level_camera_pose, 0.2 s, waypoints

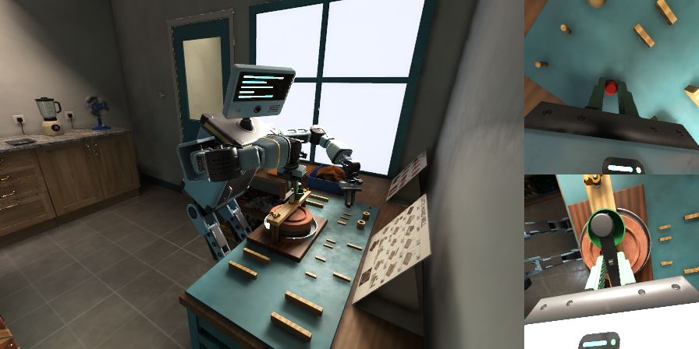R 137 425 940, 13 97 22, 85 0 -53, 22. L 494 616 1186, -2 97 -26, -100 0 5, 23. Base. Camera 651, 0 35 94, 100 -1 0
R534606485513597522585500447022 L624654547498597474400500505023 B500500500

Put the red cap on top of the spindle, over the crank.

R534606485513597522585500447036 L624654547498597474400500505000
